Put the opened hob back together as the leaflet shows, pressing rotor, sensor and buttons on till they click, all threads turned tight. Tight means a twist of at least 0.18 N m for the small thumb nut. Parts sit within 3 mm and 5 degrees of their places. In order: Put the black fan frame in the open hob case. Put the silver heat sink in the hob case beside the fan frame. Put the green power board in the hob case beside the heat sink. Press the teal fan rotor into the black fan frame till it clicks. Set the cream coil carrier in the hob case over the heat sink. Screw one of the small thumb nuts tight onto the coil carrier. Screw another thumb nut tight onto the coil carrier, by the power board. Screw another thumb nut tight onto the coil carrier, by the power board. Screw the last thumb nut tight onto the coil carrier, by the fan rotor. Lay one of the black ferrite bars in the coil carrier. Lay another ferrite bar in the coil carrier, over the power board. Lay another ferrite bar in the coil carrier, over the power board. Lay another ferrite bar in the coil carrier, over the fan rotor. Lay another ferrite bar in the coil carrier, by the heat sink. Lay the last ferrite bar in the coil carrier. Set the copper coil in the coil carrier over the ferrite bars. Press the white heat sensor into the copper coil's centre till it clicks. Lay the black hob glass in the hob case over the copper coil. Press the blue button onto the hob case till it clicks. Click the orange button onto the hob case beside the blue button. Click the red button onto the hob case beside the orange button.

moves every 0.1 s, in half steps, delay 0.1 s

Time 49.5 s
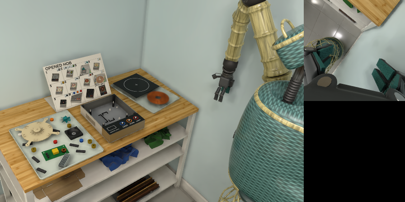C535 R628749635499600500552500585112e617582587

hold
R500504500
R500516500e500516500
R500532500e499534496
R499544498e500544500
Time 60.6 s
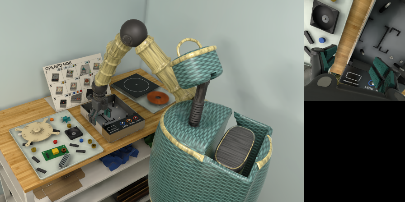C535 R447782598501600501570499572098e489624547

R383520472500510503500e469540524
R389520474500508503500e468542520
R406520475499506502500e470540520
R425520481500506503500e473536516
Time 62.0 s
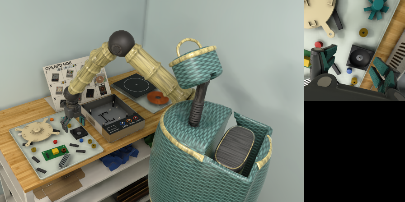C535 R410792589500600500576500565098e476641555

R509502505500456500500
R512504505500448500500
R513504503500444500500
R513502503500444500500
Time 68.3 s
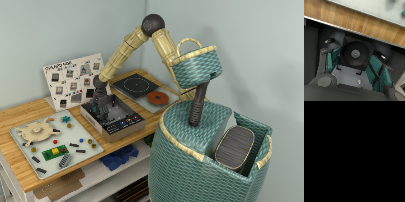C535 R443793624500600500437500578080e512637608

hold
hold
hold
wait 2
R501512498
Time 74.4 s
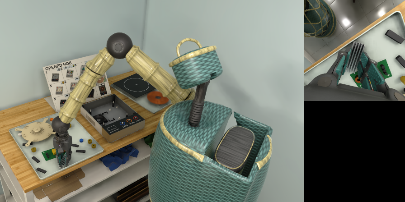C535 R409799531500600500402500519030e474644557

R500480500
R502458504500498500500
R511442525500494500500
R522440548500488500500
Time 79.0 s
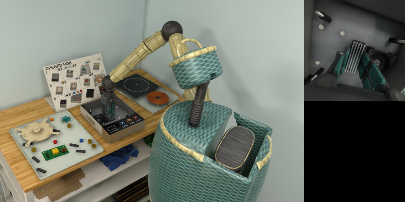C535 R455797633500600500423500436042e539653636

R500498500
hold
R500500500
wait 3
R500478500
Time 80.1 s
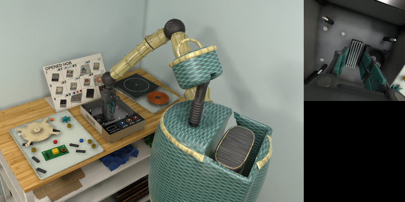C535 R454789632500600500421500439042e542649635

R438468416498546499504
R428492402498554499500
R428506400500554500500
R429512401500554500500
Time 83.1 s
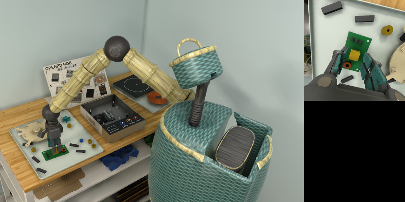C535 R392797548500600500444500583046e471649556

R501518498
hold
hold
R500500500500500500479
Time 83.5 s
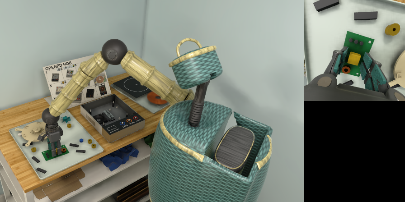C535 R392801548500600500445500583046e469652555

hold
hold
hold
hold
hold
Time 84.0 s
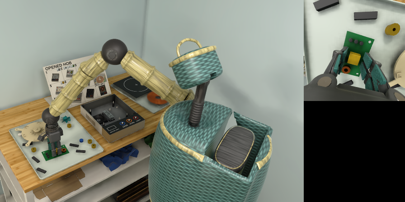C535 R392801548500600500445500583044e469652555

hold
hold
R501500498500500500494
hold
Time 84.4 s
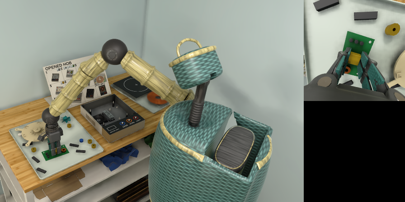C535 R392801548500600500445500583030e469652555

hold
R500500500
hold
R500496500
R500480500
R503456503500498500500
R511430515500492500500
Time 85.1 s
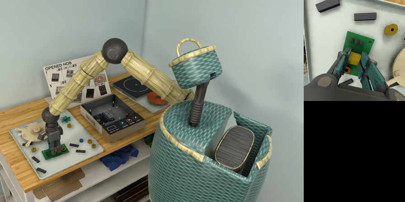C535 R392800548500600500445500583030e470651555

R524416531500486500500
R546430557498472499500
R567454582498460499500
R576480596498454499500
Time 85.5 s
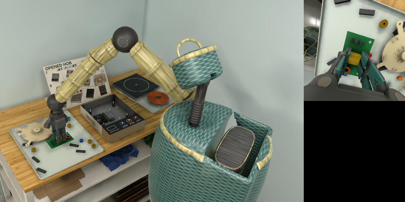C535 R398784555500600501435499576030e480639563

R579494598500452500500
R579500598500452500500
R578498597501452498500
R579500598501452498500
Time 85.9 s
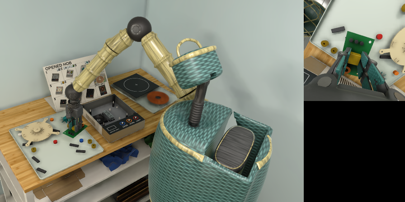C535 R417781579499600500410500544030e494634584

R578500597501452498500
R579500596501452498500
R579500596500454500500
R576498596500454500500
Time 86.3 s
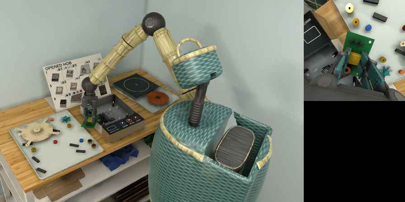C535 R432781598500600501401500512030e512634605

R578500597501452498500
R578500597501452498500e603526582
R578500597500452500500e607532578
R576500596500452500500e605532565
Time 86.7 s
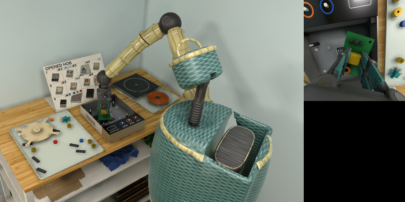C535 R452781623500600500404500472030e534638624

R574504592501454498500e598534557
R567516582501460498500
R555528568501466498500
R533536541501478498500
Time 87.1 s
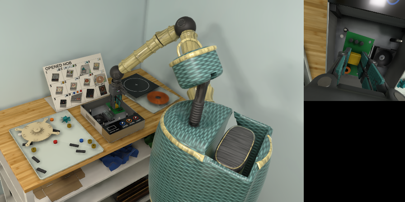C535 R466783640499600500417500445030e556646637

R513536516
R500526500
R497516497
R498508499
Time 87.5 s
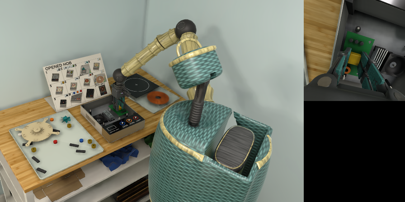C535 R470791646500600501423501437030e558651641

hold
hold
hold
hold
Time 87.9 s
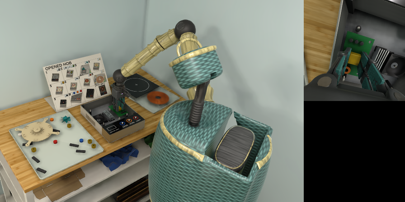C535 R470792646500600501422501437030e557652641

hold
R501512498499498502500
R500524497
R498526499
R498520499
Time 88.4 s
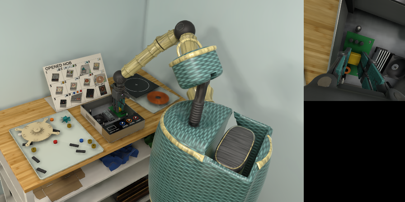C535 R470795646500600500423500436030e556653642

R500510497
hold
hold
hold
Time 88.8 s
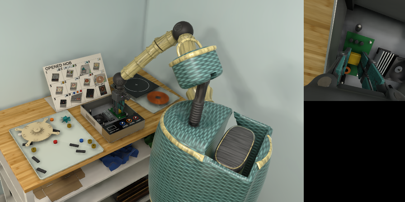C535 R470798646500600500423500436030e554655642

hold
hold
R500498497
hold
hold
R500498497500500500512
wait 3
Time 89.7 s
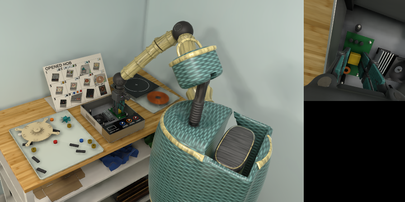C535 R470798646500600500423500437034e554654642

R500500500
hold
hold
hold
R498480499e514494499
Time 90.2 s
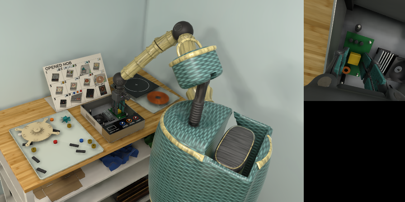C535 R470798646500600500423500436042e554654642

R493460496500502500500e518484494
R471448488500506500500e496478486
R439448480500512500500e466476479
R410462471501518498500e431484473
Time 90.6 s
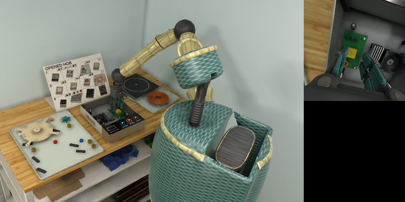C535 R466789644499600500421499439042e556652640

R393478465501522498500
R388486463500524500500
R386486461500524500500
R388486463500524500500
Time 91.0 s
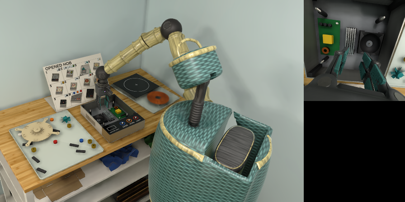C535 R442784637500600500411500454042e537649633

R388486463500524503500
R386486461500524503500
R388486463502524501500
R388486463502524501500
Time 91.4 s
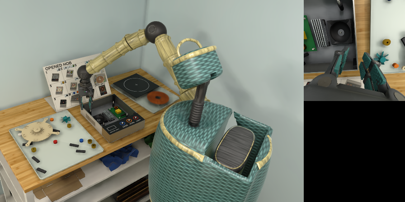C535 R421781629500600500405500468042e516652624

R389488464499524502500
R402500467499522502500e427538462
R418516473502518501500e436542467
R449542483502510501500e451544480
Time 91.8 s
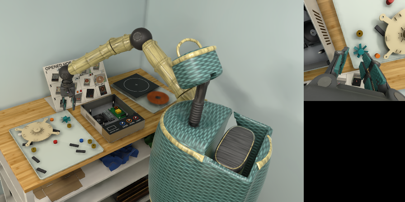C535 R394780620500600500401500488042e498658614

R480558493
R497552500500502503500
R503536503
R503516500
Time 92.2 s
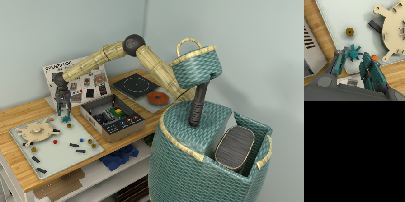C535 R389791619500600500400500492042e490667611

R500504500
hold
hold
hold
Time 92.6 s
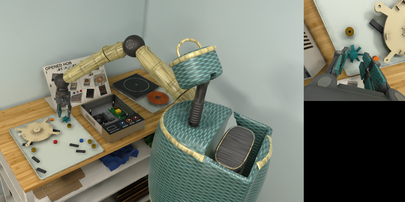C535 R389792619499600500400499491042e490668611

hold
hold
R502514501
R500530503501500498500
R500536503
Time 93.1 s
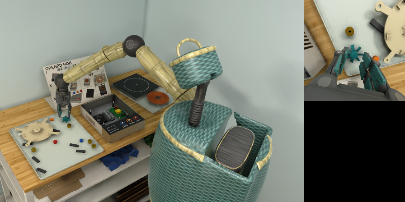C535 R389792619499600500400499491042e489669611

R500530500
R501516498
hold
R500500500
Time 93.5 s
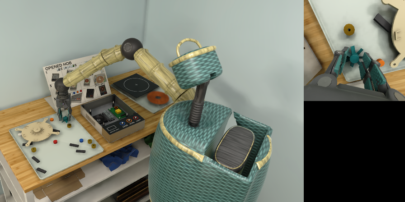C535 R390799620500600500400500491042e487673611

R500500500500500500460
R500500500500500500460
R500498500500500500460
hold
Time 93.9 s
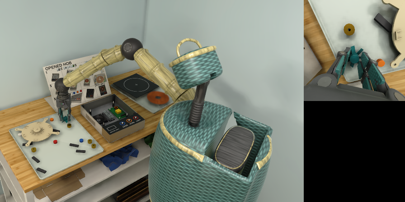C535 R390800620500600500400500491023e487673611

hold
hold
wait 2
R501480498
R501456498
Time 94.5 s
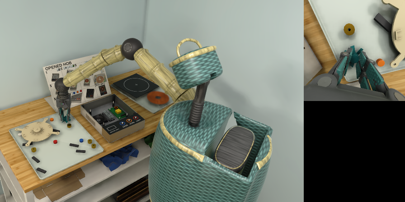C535 R390799620500600500400500491022e487673611

R504430498
R514416499
R548428502498502499500
R584450503498506499500
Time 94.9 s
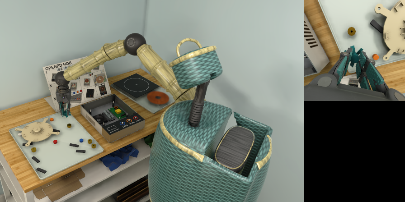C535 R391786620500600501400500491022e492663611

R608468505500508500500
R618476506500506500500e586434525
R622480504498506499500e589442525
R621484505500506497500e584446519
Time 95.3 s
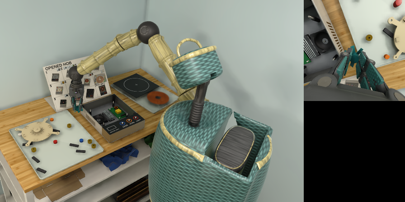C535 R413778621499600501400499496022e509648615

R611494505500506497500
R597508503500506497500
R566536503
R531558500
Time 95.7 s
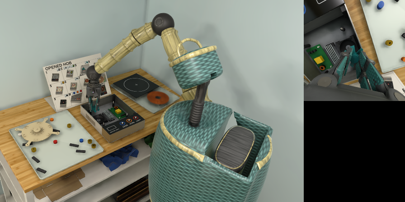C535 R437777622499600501400499500022e525637618

R510558501
R500542500500502500500
R501528498
R501518498
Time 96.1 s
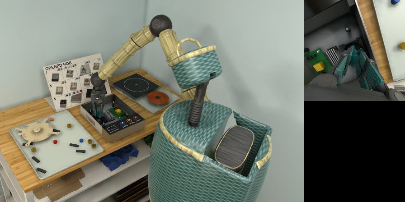C535 R441788622501600500400501501022e522642620

hold
R500502500
hold
hold
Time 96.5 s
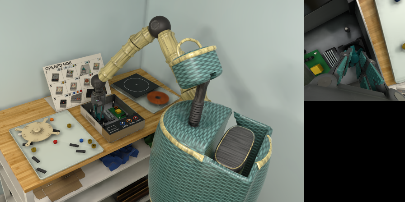C535 R441790622500600501400500502022e520643620

hold
hold
hold
R500512500
R500522497
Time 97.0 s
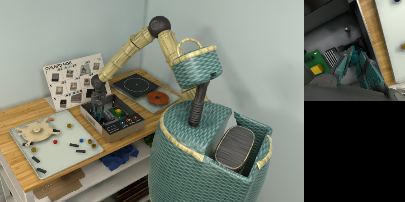C535 R441790622500600501400500502022e520643620

R498522499
R500516500
R501514498
R501514498
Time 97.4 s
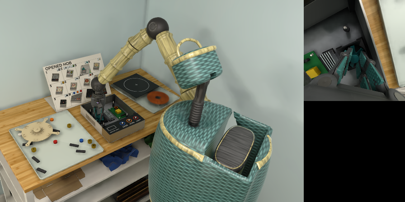C535 R441795622500600501400500502022e518645620

R498510499
hold
hold
R501510498
R501520498
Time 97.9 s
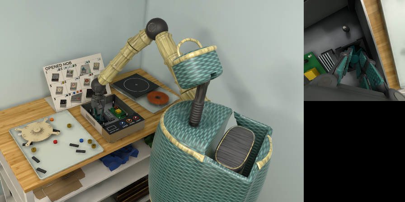C535 R441796622500600501400500502022e517646620

R501528498
R500534500
R500534500
hold
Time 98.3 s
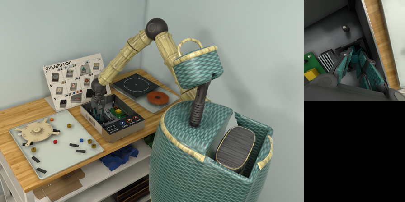C535 R441797622500600501400500502022e516646620

hold
R501522498
R501512498
R501500498
R501492498
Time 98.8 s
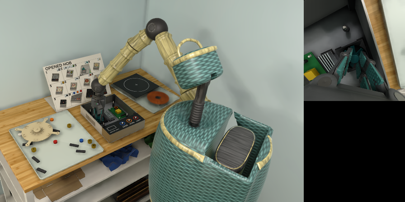C535 R441797622500600501400500502022e517646620

R498490499
hold
hold
hold
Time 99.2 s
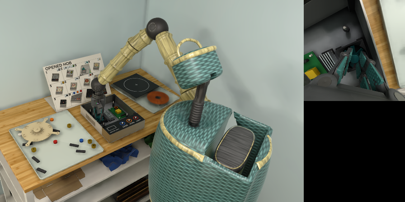C535 R441795622500600501400500502022e518646620

hold
hold
R501504498
R501508498
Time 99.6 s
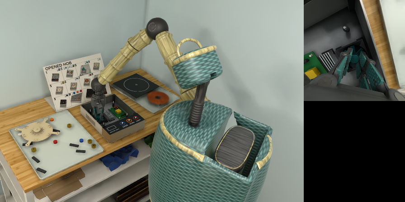C535 R441795622500600501400500502022e518645620

hold
hold
hold
R501500498500500500515
hold
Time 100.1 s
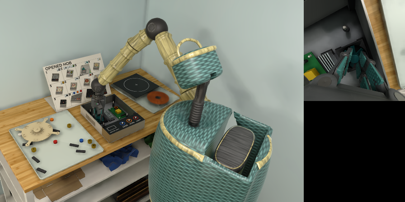C535 R441796622500600501400500502022e517646620

hold
hold
hold
hold
R498478499
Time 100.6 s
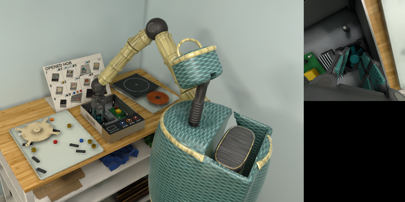C535 R441797622500600501400500502037e517646620

R498454499
R494430498
R487420494500500500519
R456438481
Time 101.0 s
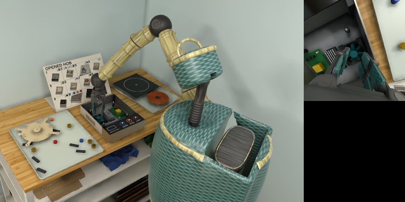C535 R440785622500600501400500502037e521641619

R425468465
R400492454e434526476
R389504448e421538473
R388508447500498500500e415540465
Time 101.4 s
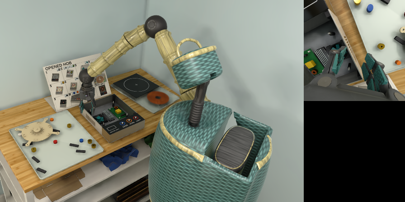C535 R423779614500600501400500501056e515641614

R386508448e416542460
R385508447e418546457
R386510449
R385510447
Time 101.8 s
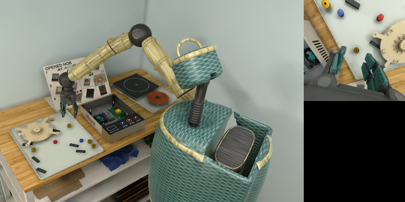C535 R398780602501600500400501501056e497650606

R385508447
R385508447
R389510448
R402512454500498503500
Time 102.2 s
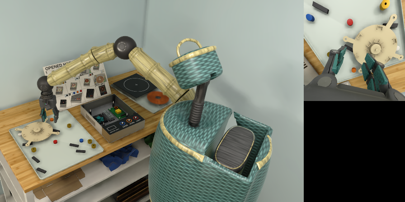C535 R373782591501600500400501501056e479664594

R420514464
R451518480
R480522493
R496514499
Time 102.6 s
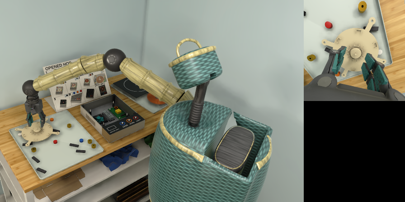C535 R359785584501600500400501500056e468677584

hold
R500500500
hold
hold
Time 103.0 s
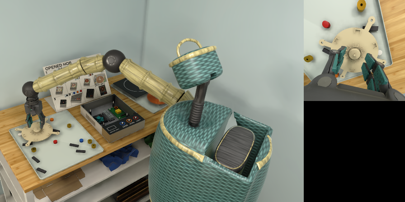C535 R358787584500600500400500500056e467678584

R502500501
hold
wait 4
R502500501
hold
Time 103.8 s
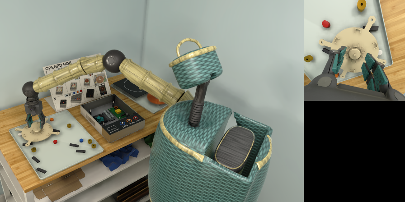C535 R358787584500600500400500500056e467678584

hold
hold
R498518499498502499500
R497536500
